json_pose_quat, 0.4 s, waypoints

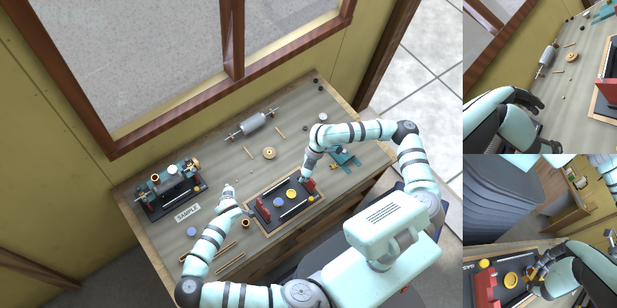R 407 -90 192, 14 -1 -99, -50 86 -8, 12, tips 13 28 104, 19 52 105, 5 52 105. L 492 185 162, 3 0 -100, -88 48 -3, 54, tips 13 -6 104, 20 -72 105, 5 -72 105. Base. Camera 45 435 1609, 37 -22 -90, -55 -83 -3
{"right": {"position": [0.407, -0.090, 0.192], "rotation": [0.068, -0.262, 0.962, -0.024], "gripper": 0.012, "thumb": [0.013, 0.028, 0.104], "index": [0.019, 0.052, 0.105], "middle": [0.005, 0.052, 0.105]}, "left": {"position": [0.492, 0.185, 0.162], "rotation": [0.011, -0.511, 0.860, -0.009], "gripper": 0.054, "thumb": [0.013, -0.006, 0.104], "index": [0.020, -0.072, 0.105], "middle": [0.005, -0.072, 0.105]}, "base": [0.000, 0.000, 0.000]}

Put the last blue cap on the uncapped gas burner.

{"right": {"position": [0.409, 0.039, 0.198], "rotation": [0.114, -0.049, 0.992, -0.009], "gripper": 0.000, "thumb": [0.014, 0.034, 0.102], "index": [0.020, 0.050, 0.104], "middle": [0.005, 0.049, 0.104]}, "left": {"position": [0.508, 0.325, 0.113], "rotation": [0.001, -0.363, 0.932, 0.002], "thumb": [0.013, -0.005, 0.105], "middle": [0.005, -0.073, 0.105]}}
